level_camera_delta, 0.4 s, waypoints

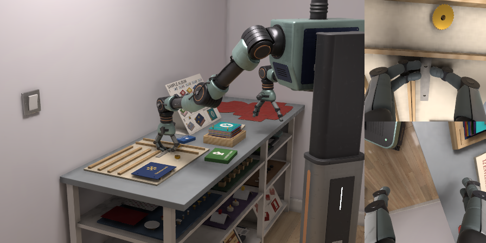R 444 623 2367, 5 100 1, -70 3 72, 126, tips 0 -81 142, 12 80 143, -12 80 143. L -76 732 2133, 0 100 1, 89 0 -46, 14, tips 0 17 129, 12 -15 130, -12 -15 130. Base. Camera 741, 0 26 96, 100 0 0

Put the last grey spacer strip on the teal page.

R500500500t500500501i500500500m500500500 L500488500500500500486t500496498i500503499m500503499 B500500500
